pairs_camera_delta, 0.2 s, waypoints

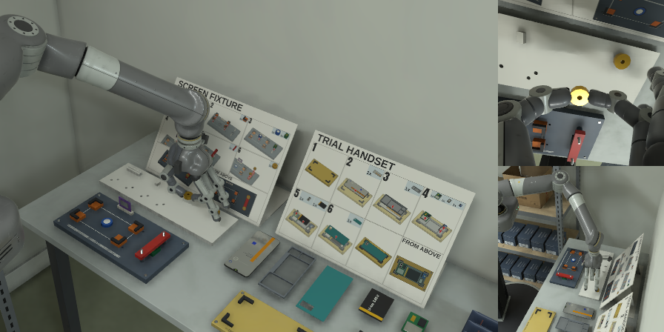R -163 85 1404, -7 81 58, 91 30 -30, 20, tips 0 -24 158, 30 97 175, 0 19 160, -30 100 174. Base. Camera 964, 8 -81 -58

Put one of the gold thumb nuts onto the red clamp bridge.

position x=-9 y=+3 z=-23 rotation rx=+1.0 ry=-14.6 rz=-10.5 grip=-15 thumb thumb_x=+0 thumb_y=+2 thumb_z=-1 index index_x=+0 index_y=-2 index_z=+1 middle middle_x=+0 middle_y=-6 middle_z=-2 ring ring_x=+0 ring_y=-4 ring_z=+2 | base forward=+0 left=+0 turn_left=+0.0
